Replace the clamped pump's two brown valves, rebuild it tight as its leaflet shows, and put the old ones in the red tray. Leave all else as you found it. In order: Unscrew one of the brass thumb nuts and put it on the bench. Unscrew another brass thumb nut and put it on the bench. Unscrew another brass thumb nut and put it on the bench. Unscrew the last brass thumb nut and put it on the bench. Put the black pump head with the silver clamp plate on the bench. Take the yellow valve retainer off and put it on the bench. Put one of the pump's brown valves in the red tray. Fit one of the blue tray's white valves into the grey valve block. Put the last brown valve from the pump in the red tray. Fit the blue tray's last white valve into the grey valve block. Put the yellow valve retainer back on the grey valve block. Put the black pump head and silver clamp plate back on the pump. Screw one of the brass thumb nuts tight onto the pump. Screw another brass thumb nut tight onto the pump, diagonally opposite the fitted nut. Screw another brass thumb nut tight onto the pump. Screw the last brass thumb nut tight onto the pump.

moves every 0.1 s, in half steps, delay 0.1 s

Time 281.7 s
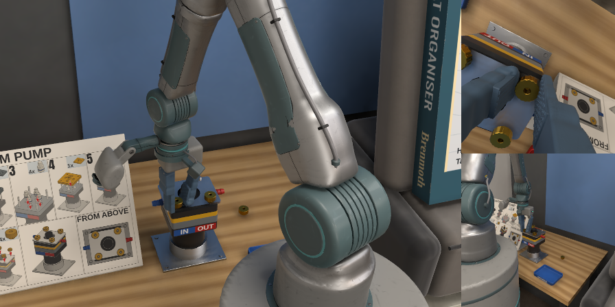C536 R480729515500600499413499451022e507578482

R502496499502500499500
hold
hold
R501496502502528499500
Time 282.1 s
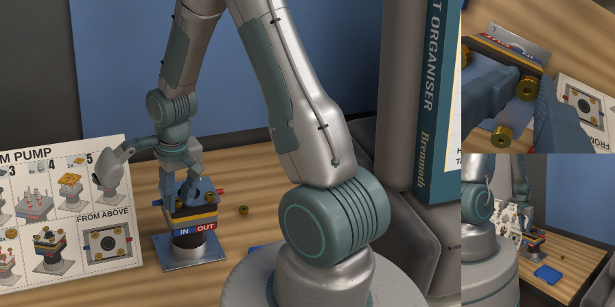C536 R480729515500600500412500452022e507578482

R500496504502562499500
R500496507500586500500
R503498498500496500500
hold
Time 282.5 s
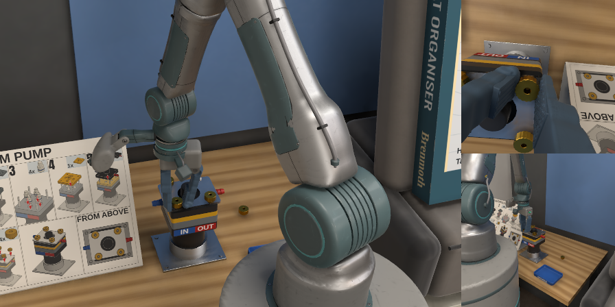C536 R480729516500600499401500490022e506578483

hold
hold
hold
R503496501499522498500
R502496503499546498500
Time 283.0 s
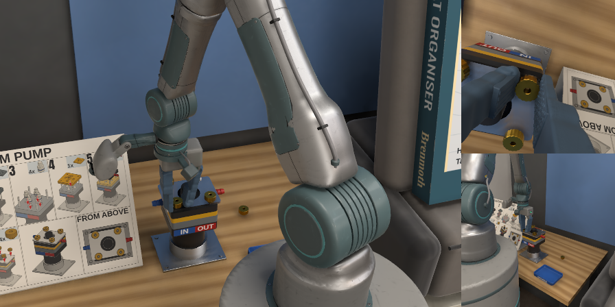C536 R480729516500600500405500470022e507578482

R502496506500566500500
R503496508502574499500
R504496507502570499500
R503496505502560499510
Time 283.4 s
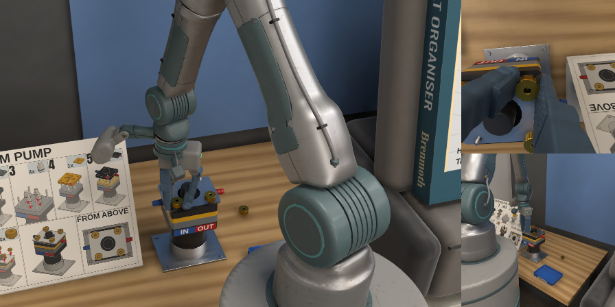C536 R480729517500600499401500511022e507579483

R506496501502538499508
hold
R505498497
hold
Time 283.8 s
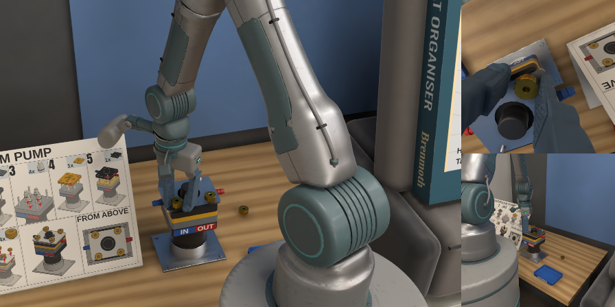C536 R480729518500600499408500538031e507579483

R503496498
R502494499
R502482499500496500500
R502468499500494500500
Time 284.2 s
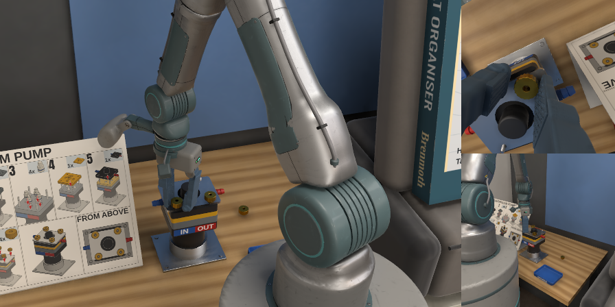C536 R480728518501600499408501538031e507579483

R504458500500484500500
R509456504500472500500
R528462522500460500500
R549472543500448500500
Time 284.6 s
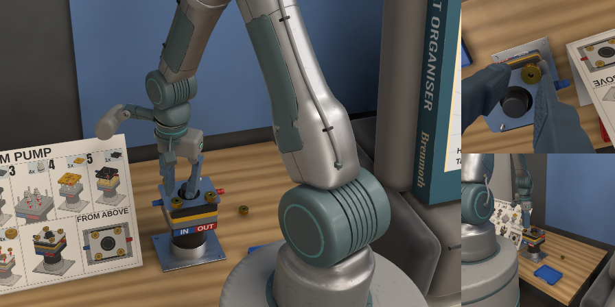C536 R481720519501600500403501524031e510574479

R573484565498434501500
R587490577500426500500
R596494583500422500500
R597502581500420500500
